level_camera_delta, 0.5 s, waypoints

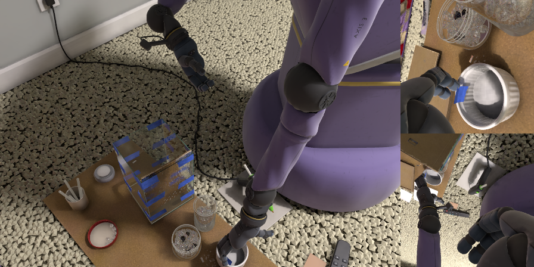R 11 509 613, 52 -16 -84, 34 94 3, 30, tips 17 17 106, 26 63 107, 7 63 107. L 133 858 329, 43 87 -24, 87 -33 37, 83, tips 17 31 90, 26 -113 92, 7 -113 92. Camera 942, 0 76 65, 100 0 0

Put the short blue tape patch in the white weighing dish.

R500500500500500500499t500500500i500500500m500500500 L500495490491523491500t499500500i500499500m500500500
